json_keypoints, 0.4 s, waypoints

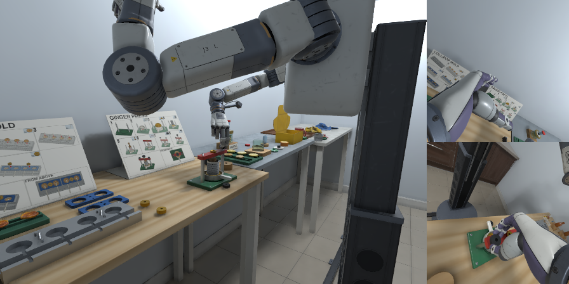R 424 -202 148, 0 2 -100, -57 82 1, 21, tips 16 29 124, 24 65 125, 6 65 125, -10 43 56, -22 42 51. L 552 137 606, 24 -91 -34, -95 -29 9, 96, tips 15 12 123, 21 -106 124, 4 -106 125, -13 -107 122, -28 -104 102. Base. Camera 2 779 368, 42 -89 -19, -90 -43 1
{"right": {"points": [423.4, -204.1, 268.5, 435.8, -219.0, 148.2, 412.1, -185.1, 148.7], "thumb": [16.0, 28.6, 124.1], "index": [23.6, 64.6, 125.0], "middle": [6.2, 65.3, 124.8], "ring": [-10.5, 42.9, 55.7], "little": [-22.0, 41.8, 50.8]}, "left": {"points": [522.3, 245.8, 646.3, 496.3, 119.9, 611.2, 606.8, 153.5, 600.4], "thumb": [15.0, 12.0, 123.1], "index": [21.1, -105.6, 124.2], "middle": [4.0, -106.2, 125.3], "ring": [-12.6, -106.9, 121.5], "little": [-28.1, -104.4, 102.2]}, "base": [0.0, 0.0, 0.000]}

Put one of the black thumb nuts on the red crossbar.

{"right": {"points": [421.6, -203.3, 267.3, 421.7, -225.0, 146.9, 425.1, -177.2, 147.8], "thumb": [15.8, 24.6, 124.3], "index": [23.9, 68.7, 125.0], "middle": [6.4, 69.1, 124.9], "ring": [-10.7, 43.1, 55.3], "little": [-21.6, 41.8, 50.8]}, "left": {"points": [523.2, 246.5, 645.9, 497.2, 120.5, 610.8, 607.7, 154.2, 599.9]}}
